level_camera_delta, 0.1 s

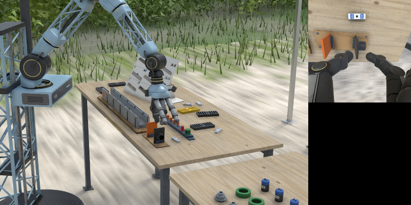R 23 798 2296, 6 99 -12, 42 -13 -90, 29, tips 0 -27 176, 30 125 157, 0 25 178, -30 125 157. Base. Camera 925, 0 30 96, 100 0 0

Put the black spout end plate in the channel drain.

R500510500499504500501t500500500i500500500m500500500r500500500 B500500500
